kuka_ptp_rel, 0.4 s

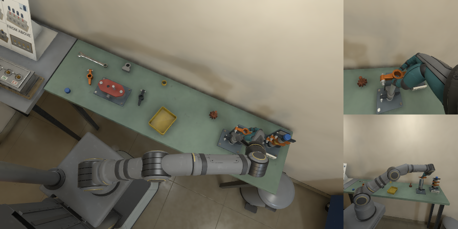R joints 49 51 -7 43 49 68 -30, 530 -371 196, 21 46 -86, 91 -41 0, 12, tips 13 21 104, 14 54 105, 6 37 53. Torso joints 532. Base. Camera 138 -218 1084, 29 13 -95, 58 -81 6

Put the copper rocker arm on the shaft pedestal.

PTP_REL {A1 0.12, A2 0.07, A3 0.44, A4 2.23, A5 0.37, A6 -1.64, A7 -1.77}
GRIP(0.0)
